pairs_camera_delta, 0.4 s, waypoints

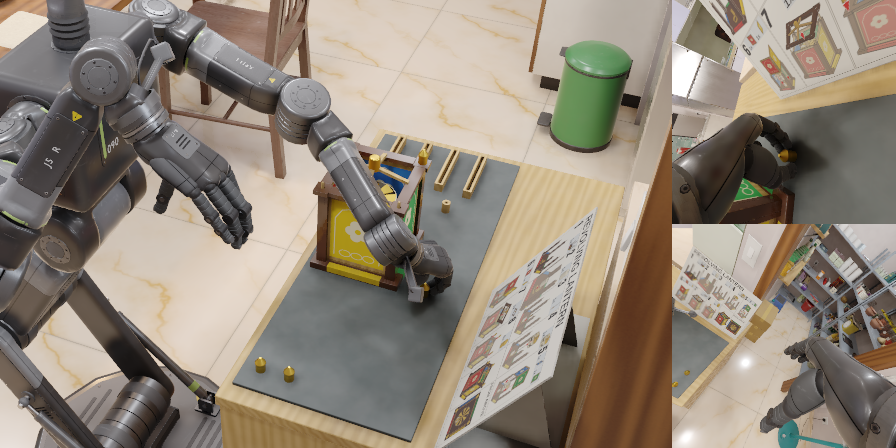R -168 -9 1178, -3 77 64, 94 25 -25, 96, tips 15 -12 123, 21 106 124, 4 106 125, -13 107 122, -28 104 102. L 171 125 1812, -13 53 83, -95 18 -27, 22, tips 15 -28 124, 24 -65 125, 6 -65 126, -10 -40 66, -22 -39 60. Base. Camera 2119, 3 -77 -64

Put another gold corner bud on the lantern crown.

R: position x=+0 y=+0 z=+0 | L: position x=+0 y=+0 z=+0 rotation rx=-0.6 ry=-0.1 rz=+0.1 grip=-13 thumb thumb_x=+0 thumb_y=-5 thumb_z=+0 index index_x=+0 index_y=+8 index_z=+0 middle middle_x=+0 middle_y=+6 middle_z=+0 ring ring_x=+0 ring_y=+0 ring_z=+1 little little_x=+0 little_y=+0 little_z=+0 | base forward=+0 left=+0 turn_left=+0.0
